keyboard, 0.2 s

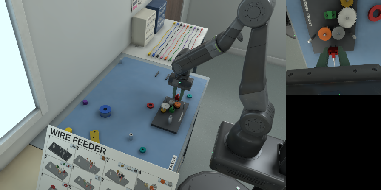R 228 781 933, 0 100 0, -92 0 39, 23. Base. Camera 1688, 4 64 77, 100 -7 0

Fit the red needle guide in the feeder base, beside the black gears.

> f4 x11
